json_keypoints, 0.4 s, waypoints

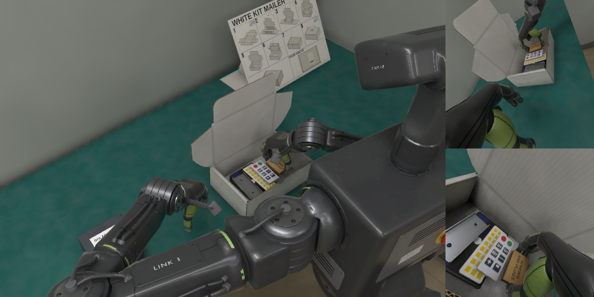R 428 -68 49, 1 -11 -99, 99 15 -1, 55, tips 15 12 124, 24 81 125, 7 82 125, -10 43 56, -22 42 51. L 333 246 121, -1 -3 -100, -69 73 -1, 67, tips 15 -6 125, 24 -88 126, 6 -88 126, -10 -41 66, -21 -39 59. Base. Camera -245 493 989, 61 -34 -71, -49 -87 0
{"right": {"points": [427.0, -55.3, 168.2, 391.4, -73.8, 49.2, 465.2, -62.5, 48.7], "thumb": [14.7, 11.7, 124.3], "index": [24.1, 80.6, 125.5], "middle": [6.6, 82.2, 125.0], "ring": [-9.7, 43.4, 55.5], "little": [-22.1, 42.0, 50.6]}, "left": {"points": [334.5, 249.4, 241.4, 303.4, 278.0, 120.9, 363.1, 214.7, 121.9], "thumb": [14.8, -5.7, 124.8], "index": [24.0, -87.6, 125.7], "middle": [6.3, -88.0, 125.9], "ring": [-9.8, -40.5, 66.3], "little": [-21.4, -39.4, 59.4]}, "base": [0.0, 0.0, 0.000]}

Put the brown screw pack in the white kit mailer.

{"right": {"points": [426.2, -55.5, 136.9, 397.5, -73.0, 17.7, 458.0, -63.5, 17.5], "thumb": [14.8, 11.5, 124.3], "index": [24.0, 81.6, 125.5], "middle": [7.0, 82.8, 124.8], "ring": [-9.9, 42.7, 55.6], "little": [-21.8, 42.0, 50.6]}, "left": {"points": [334.7, 250.0, 241.1, 303.5, 278.5, 120.7, 363.3, 215.2, 121.7], "thumb": [14.9, -5.6, 124.8], "index": [23.9, -87.8, 125.7], "middle": [6.2, -88.2, 125.9], "little": [-20.8, -39.4, 58.8]}, "base": [0.1, 0.0, 0.000]}
